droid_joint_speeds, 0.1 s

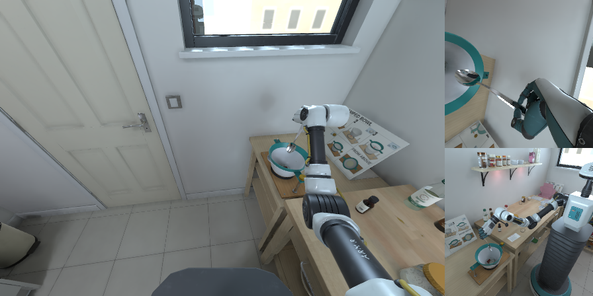R joints 48 18 78 18 -68 -71, 697 -403 333, 56 -57 -60, 68 73 -5, 4, tips 17 32 107, 18 58 108, 7 44 65, -10 42 57, -22 41 52. Torso joints 428. Base. Head 0 41. Camera 79 -5 719, 75 0 -66, 0 -100 0

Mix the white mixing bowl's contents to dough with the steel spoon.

[0.08, -0.05, -0.17, 0.23, 0.13, -0.61, 1.00, 0.000, 0.000, 0.000, 0.000, 0.000, 0.000, 0.000, 0.000, 0.000, 0.000, 0.000, 0.000, 0.000, 0.000, 0.000, 0.000, 0.000, 0.000, 0.00, 0.00, 0.00]
